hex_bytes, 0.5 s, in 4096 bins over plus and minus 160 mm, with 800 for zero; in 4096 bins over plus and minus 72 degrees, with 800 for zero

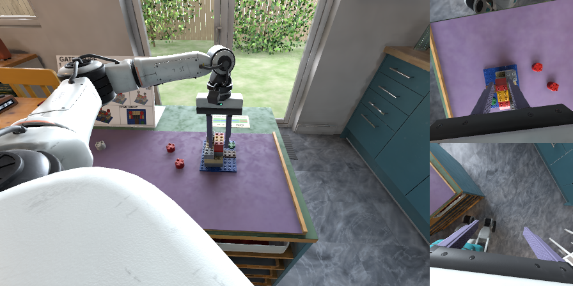R 396 154 -90, 0 100 0, 67 0 -74, 128. L 13 404 463, 0 100 -9, -100 0 5, 41. Base. Head 48 41. Camera 501, 0 66 76, 100 0 0

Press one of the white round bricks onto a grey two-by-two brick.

8008008008008008000007CBB2363F81D7F368EAD2800800800800800
